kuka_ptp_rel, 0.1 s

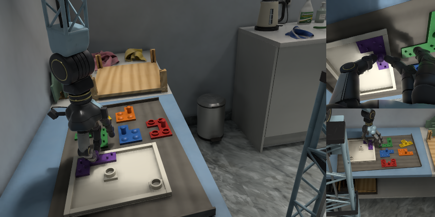R joints 19 79 -5 91 23 10 62, 626 -254 56, 0 -3 -100, -26 -97 3, 17, tips 0 -21 175, 30 95 175, 0 20 178, -30 97 175. Torso joints 887. Camera 507 384 506, -14 -87 -46, -98 20 -6

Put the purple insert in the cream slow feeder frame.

PTP_REL {A1 -0.05, A2 -1.15, A3 -0.06, A4 1.05, A5 0.01, A6 0.09, A7 -0.07}
GRIP(36.5)
SET_thumb({thumb_x 0.0, thumb_y -1.8, thumb_z 0.1})
SET_index({index_x 0.0, index_y 9.1, index_z -5.6})
SET_ring({ring_x 0.0, ring_y 3.2, ring_z -2.6})
